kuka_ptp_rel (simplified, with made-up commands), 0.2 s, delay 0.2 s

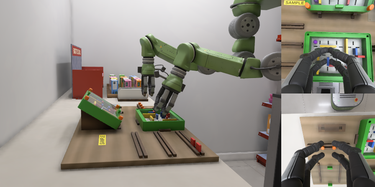R joints 12 -2 74 44 112 157 11, 527 -293 107, 0 0 -100, 0 100 0, 20, tips 18 -18 147, 18 18 147, -18 18 147, -18 -18 146. L joints -33 -25 93 37 18 -101 153, 527 -21 78, 42 0 -91, 0 -100 0, 0, tips 18 6 146, 18 -7 146, -18 -9 147, -18 10 147. Torso joints 738. Base. Camera 749 858 277, -16 -98 -15, -99 16 2

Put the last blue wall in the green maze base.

L: PTP_REL {A1 -0.08, A2 -0.18, A3 -0.76, A4 0.10, A5 -0.52, A6 1.06, A7 -0.20}
